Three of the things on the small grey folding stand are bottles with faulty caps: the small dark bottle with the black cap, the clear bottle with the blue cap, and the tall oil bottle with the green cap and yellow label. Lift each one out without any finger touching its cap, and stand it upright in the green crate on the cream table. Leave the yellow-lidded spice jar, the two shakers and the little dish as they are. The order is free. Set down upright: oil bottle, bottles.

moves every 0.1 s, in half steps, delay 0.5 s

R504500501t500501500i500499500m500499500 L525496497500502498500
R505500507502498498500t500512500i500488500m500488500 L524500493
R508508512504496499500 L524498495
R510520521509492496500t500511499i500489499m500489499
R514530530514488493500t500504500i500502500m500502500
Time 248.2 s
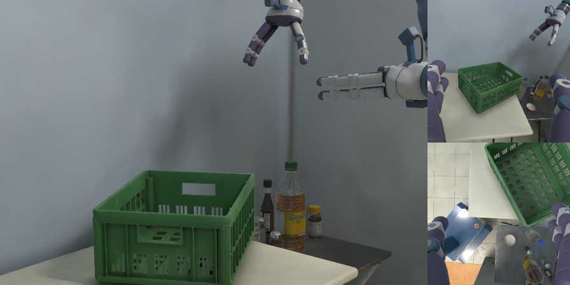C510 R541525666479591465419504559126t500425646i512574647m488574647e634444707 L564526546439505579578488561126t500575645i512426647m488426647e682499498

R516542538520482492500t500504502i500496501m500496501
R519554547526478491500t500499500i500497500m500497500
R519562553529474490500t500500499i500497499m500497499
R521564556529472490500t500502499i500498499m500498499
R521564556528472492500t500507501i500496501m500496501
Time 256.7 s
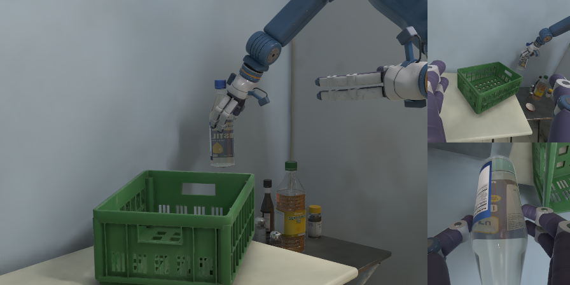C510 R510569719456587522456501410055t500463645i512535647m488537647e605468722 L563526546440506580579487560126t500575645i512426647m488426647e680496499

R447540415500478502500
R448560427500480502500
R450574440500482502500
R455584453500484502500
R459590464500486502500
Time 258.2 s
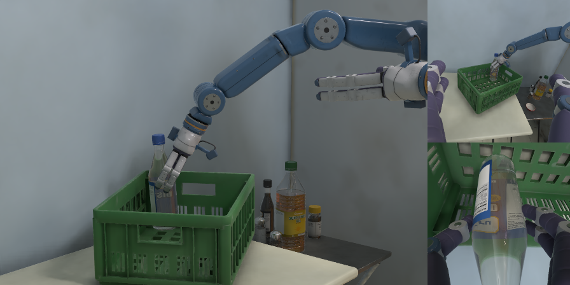C510 R473602674453588503496501400055t500463645i512535647m488537647e576508680 L563526546440506580579486560126t500575645i512426647m488426647e681497499

hold
hold
hold
R550536507500502490500t500518496i500486497m500485497
R552536507t500505499i500496499m500495499
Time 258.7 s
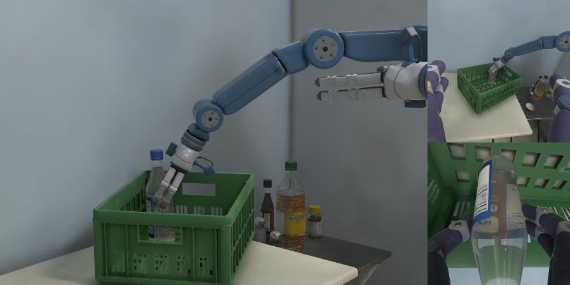C510 R472610675451587502496500400055t500463645i512535647m488537647e576518680 L563526546440506580579487560126t500575645i512426647m488426647e680497499

Rt500499500i500501500m500501500
R550534507t500497500i500504500m500504500
R547532508t500495500i500507500m500506500
Rt500490500i500512500m500511500
Rt500490500i500512500m500507500
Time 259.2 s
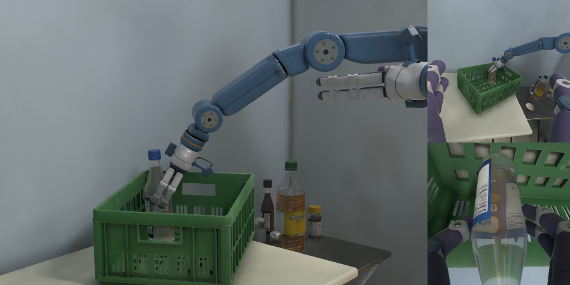C510 R471610674450587502495500400056t500462645i512535646m488537647e576519680 L564526546440506580579487560126t500575645i512426647m488426647e680496499

Rt500495500i500506500m500504500
Ri500501500
Rt500502500
Rt500501500
R548516506
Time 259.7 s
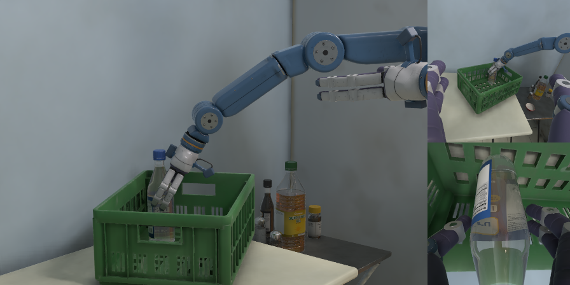C510 R471611675451587502495500400072t500455645i512544647m488545647e576519680 L563526546440506580579486560126t500575645i512426647m488426647e680497499

R550500505502500492500
R552474505501502494500
R554452506503504497500
R556438508503508497500
R561442511501514496500
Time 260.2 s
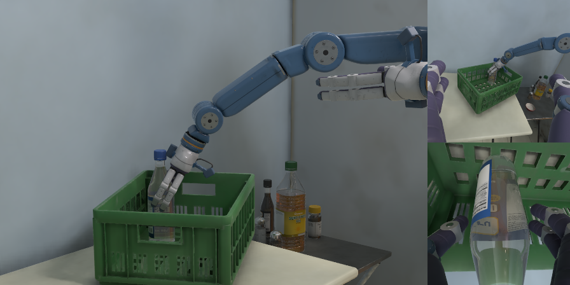C510 R472611675451587502495500400078t500452645i512547647m488547647e576519680 L564526546440506580579487560126t500575645i512426647m488426647e680496499

R568454517501520494500
R571460523502524492500
R569462531503528495500
R567462539503532497500t500495500i500505500m500505500
R573468549503534497500t500481500i500517500m500517500
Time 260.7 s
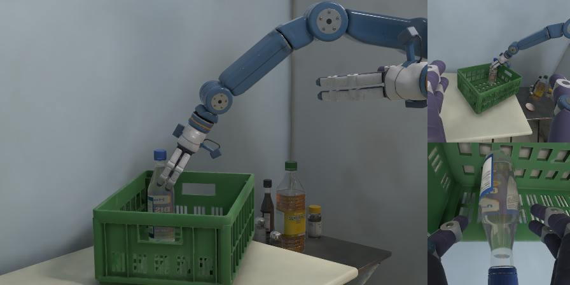C510 R477597675449586504492500400077t500452645i512547647m488547647e578502681 L564526546440506580579487560126t500575645i512426647m488426647e680496499

R580470558501536494500t500484500i500517500m500518500
R583476569501540496500t500488500
R587482578503542497500t500495499m500505499
R589490581503542497500t500497500
R591496583503542497500t500499500
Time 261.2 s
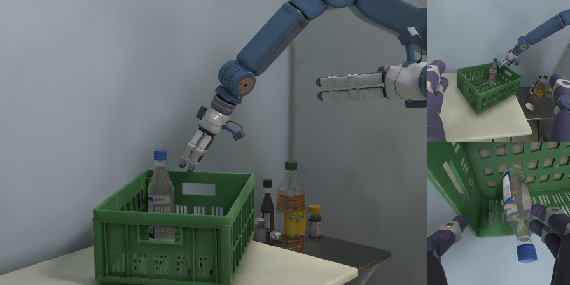C510 R493587681455588515470501405082t500450646i512549647m488549647e584483682 L564526546440506580579487560126t500575645i512426647m488426647e680496499

R590504585502542498500
R592512585502542498500
R594520586504544499500
R594526584504542499500
R595534580506542501500
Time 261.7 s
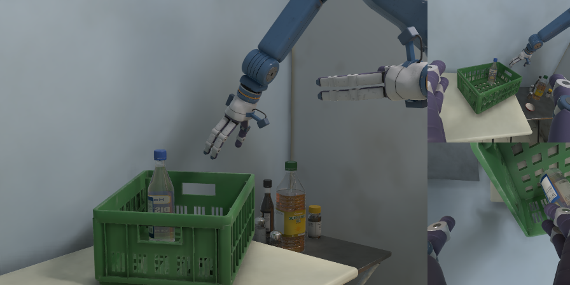C510 R514583698465589528440501420113t500434645i512564647m488565647e592470693 L564526546440506580579487560126t500575645i512426647m488426647e680496499

R595540580506540501500
R596546578506538499500
R596548578506538499500
R594554578508536502500
R590558577508532502500
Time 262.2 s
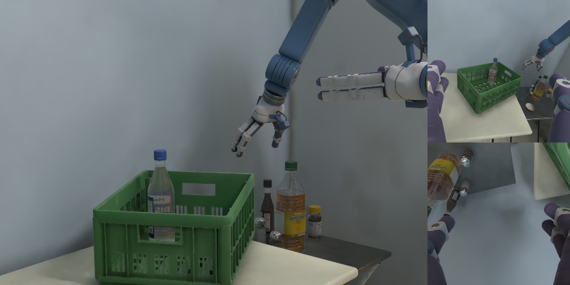C510 R536587717476589538417501445113t500434646i512565647m488565647e599469713 L564526546440506580579487560126t500575645i512426647m488426647e680496499

R575562571508526500500
R555562567506520499500
R533552554
R517534536
R511516523
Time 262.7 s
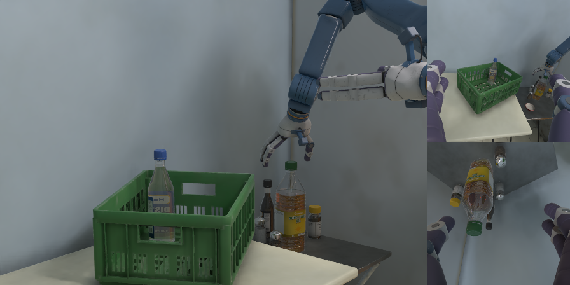C510 R557600734487587547404500473113t500434646i512565647m488565647e607483739 L564526546440506580579487560126t500575645i512426647m488426647e680496499

hold
hold
hold
R510494510
hold
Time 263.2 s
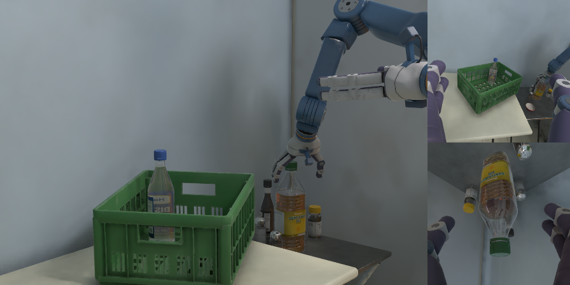C510 R565614745492586551401500484113t500434646i512565647m488565647e610498749 L564526546440506580579487560126t500575645i512426647m488426647e680496499

R510498512
R510508521
R510524531
R508540541
R506552548t500502500i500499500m500498500
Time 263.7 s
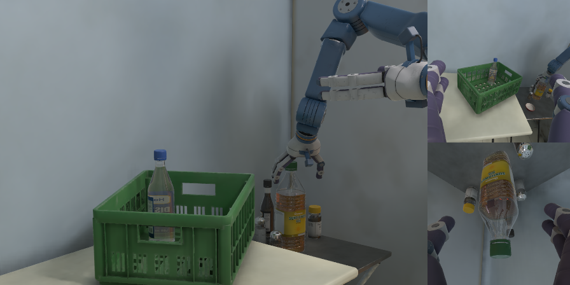C510 R565614745492586551401500484113t500434646i512565647m488565647e609498749 L564526546440506580579487560126t500575645i512426647m488426647e680496499

R504558548t500510501i500493501m500493501
R501554543t500505500i500495500m500495500
R501544533t500503500i500496500m500495500
R505532526t500500499i500497499m500496499
R506522522i500496500m500496500
